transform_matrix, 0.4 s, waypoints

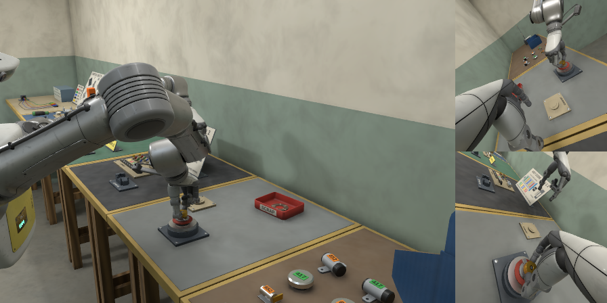R 518 41 61, 0 -1 -100, 50 87 -1, 11, tips 17 31 122, 18 70 123, 7 47 78, -11 44 69. L 587 321 158, 1 -2 -100, -49 87 -2, 45, tips 12 -9 134, 16 -92 135, 7 -47 80, -11 -43 71. Base. Camera 421 -1002 556, 20 93 -29, 98 -22 -1
right matrix: -0.865 0.502 0.000 0.518 0.502 0.865 -0.007 0.041 -0.003 -0.006 -1.000 0.061; gripper: 0.011; thumb: 0.017 0.031 0.122; index: 0.018 0.070 0.123; middle: 0.007 0.047 0.078; ring: -0.011 0.044 0.069
left matrix: -0.869 -0.495 0.012 0.587 -0.495 0.869 -0.018 0.321 -0.001 -0.021 -1.000 0.158; gripper: 0.045; thumb: 0.012 -0.009 0.134; index: 0.016 -0.092 0.135; middle: 0.007 -0.047 0.080; ring: -0.011 -0.043 0.071
base: 0.000 0.000 0.000

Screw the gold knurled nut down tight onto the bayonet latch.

right matrix: -0.720 0.694 -0.002 0.517 0.694 0.720 -0.003 0.040 0.000 -0.004 -1.000 0.060; gripper: 0.000; thumb: 0.017 0.043 0.119; index: 0.020 0.058 0.119; middle: 0.007 0.047 0.073; ring: -0.011 0.044 0.064
left matrix: -0.869 -0.495 0.012 0.587 -0.495 0.869 -0.018 0.321 -0.001 -0.022 -1.000 0.158
